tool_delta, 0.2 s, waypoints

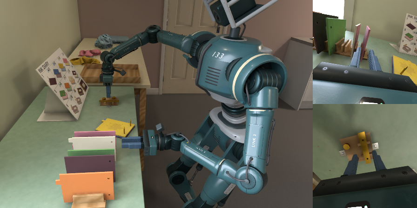R -242 541 1181, -1 100 0, 12 0 -99, 40. L -95 540 728, -99 -1 -12, -12 -2 99, 22. Base. Camera 604, 2 45 89, 100 -5 0

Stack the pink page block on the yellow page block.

R500500500 L500499517501499501500
